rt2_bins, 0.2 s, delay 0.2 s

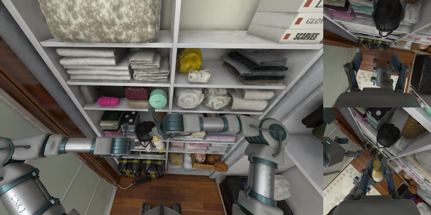R 432 40 147, 42 38 -82, 69 -73 1, 22. L 423 179 36, 49 5 -87, 9 -100 -1, 77. Base. Head 0 41. Camera 99 0 626, 74 0 -67, 0 -100 0

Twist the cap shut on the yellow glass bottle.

0 128 128 127 128 128 128 254 128 129 128 128 128 128 52 128 128 128 128 128
